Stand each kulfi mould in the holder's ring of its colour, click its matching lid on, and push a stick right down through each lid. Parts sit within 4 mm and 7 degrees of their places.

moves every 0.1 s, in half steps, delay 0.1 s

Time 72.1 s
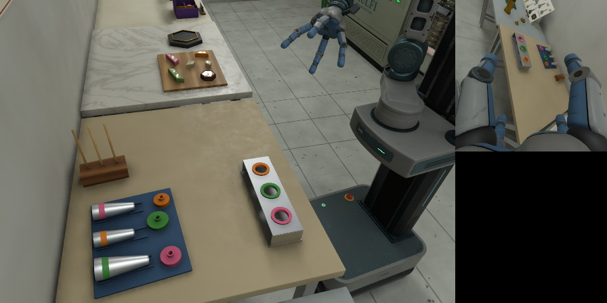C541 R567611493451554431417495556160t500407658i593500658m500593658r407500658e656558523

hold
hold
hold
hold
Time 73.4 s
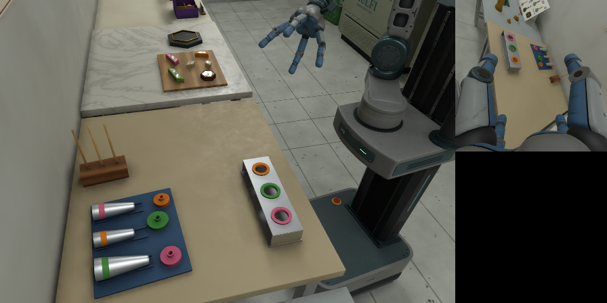C541 R546609486451554431417495556160t500407658i593500658m500593658r407500658e636553516

hold
hold
hold
hold
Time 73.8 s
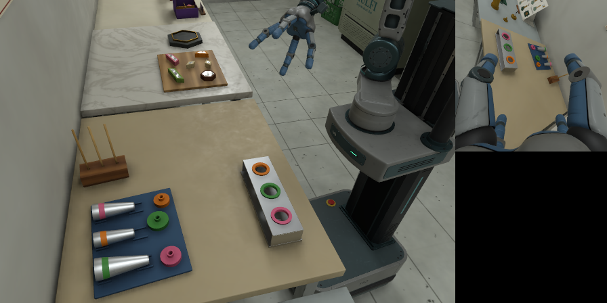C541 R541609484451553431417495556160t500407658i593500658m500593658r407500658e630553514

hold
hold
R488504486498504498500t500504500i496500500m500496500r504500500
R472510470496508496500t500512500i488500500m500488500r512500500
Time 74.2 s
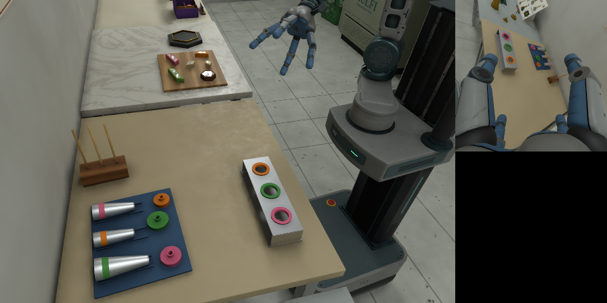C541 R541609484451553431417495556160t500407658i593500658m500593658r407500658e630553514

R453518449494512494500t500512500
R441522435492516492500t500511500i489500500m500489500r511500500
R431524427492520492500t500511499i490500499m500490499r510500499
R429526423492522492500t500511500i489500500m500489500r511500500
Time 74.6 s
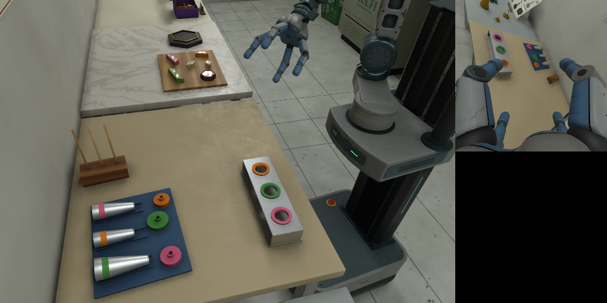C541 R532612474448553433422502562143t500420658i581500658m500581658r419500658e627553514

R427526421490522490500t500511500i489500500m500489500r511500500
R427526419490522490500t500512500i489500500m500489500r511500500
R425526419490524490500t500512500i489500500m500489500r511500500
R427526419490524492500t500511500i489500500m500489500r511500500
